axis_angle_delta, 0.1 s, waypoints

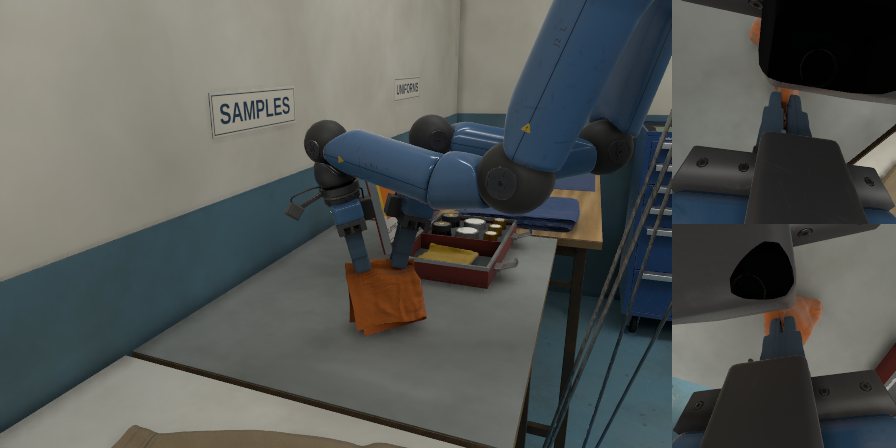R 422 105 127, 19 15 -97, 65 -76 0, 3. L 474 150 125, -19 -16 -97, -64 77 0, 8. Base. Camera 0 891 457, 56 -78 -28, -82 -57 -3

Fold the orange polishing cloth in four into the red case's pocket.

right position: 0.2 -4.5 3.3; rotation: -0.12 -0.11 0.99 11.5; gripper: 0.1
left position: -0.7 -3.5 3.4; rotation: -0.11 -0.12 0.99 11.7; gripper: 0.7
base: 0.0 0.0 0.0
